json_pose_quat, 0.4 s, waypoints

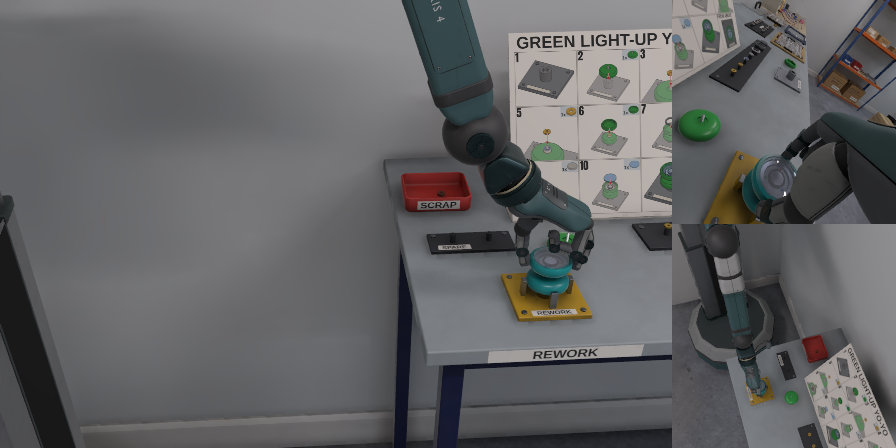R 674 -76 66, 7 15 -99, 93 -37 1, 33, tips 14 14 124, 15 79 125, 6 44 67. Camera 263 -808 627, 14 83 -53, 98 -17 -2
{"arm": {"position": [0.674, -0.076, 0.066], "rotation": [0.043, -0.823, -0.562, -0.071], "gripper": 0.033, "thumb": [0.014, 0.014, 0.124], "index": [0.015, 0.079, 0.125], "middle": [0.006, 0.044, 0.067]}}

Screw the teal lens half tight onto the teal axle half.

{"arm": {"position": [0.672, -0.077, 0.064], "rotation": [0.116, -0.874, -0.283, -0.379], "gripper": 0.018, "thumb": [0.016, 0.028, 0.122], "index": [0.017, 0.065, 0.124], "middle": [0.006, 0.044, 0.064]}}
